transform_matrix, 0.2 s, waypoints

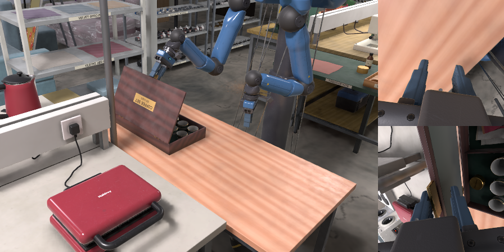R 598 -94 299, 61 23 -76, -71 -26 -65, 30. L 241 217 133, 0 0 -100, -71 -71 0, 39. Base. Camera 1146 1463 927, -38 -79 -48, -91 41 3
right matrix: 0.349 -0.709 0.613 0.598 -0.937 -0.264 0.228 -0.094 0.000 -0.654 -0.756 0.299; gripper: 0.030
left matrix: 0.705 -0.709 -0.001 0.241 -0.709 -0.705 0.003 0.217 -0.003 -0.002 -1.000 0.133; gripper: 0.039
base: 0.000 0.000 0.000

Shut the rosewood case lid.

right matrix: 0.349 -0.661 0.664 0.530 -0.937 -0.245 0.248 -0.119 -0.002 -0.709 -0.705 0.245
left matrix: 0.699 -0.715 0.000 0.241 -0.715 -0.699 0.004 0.217 -0.003 -0.003 -1.000 0.133
